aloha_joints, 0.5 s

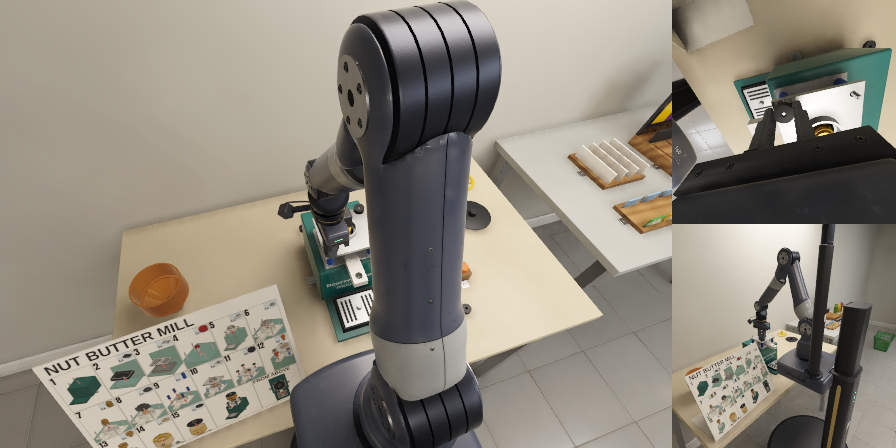R joints -3 30 110 0 40 90, 411 22 220, 0 0 -100, 100 5 0, 25. Torso joints 592. Base. Head -17 53. Camera 12 131 850, 58 -18 -80, -30 -96 0
[-0.060, 0.519, 1.913, 0.004, 0.707, 1.575, 0.23, 0.592, 0.000, 0.000, 0.000, -0.301, 0.919]

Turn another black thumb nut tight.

[-0.063, 0.518, 1.913, 0.002, 0.709, 1.613, 0.33, 0.592, 0.000, 0.000, 0.000, -0.301, 0.919]
